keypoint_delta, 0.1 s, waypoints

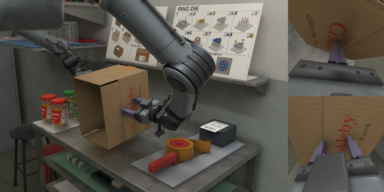R -48 330 1064, -73 1 69, 62 -42 66, 62. L -204 318 1209, 66 62 -43, -55 0 -84, 0. Base. Camera 525, 0 26 97, 100 -1 0

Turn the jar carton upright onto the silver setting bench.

R497500501502491503500507500 L501499500500501500500501500 B500500500
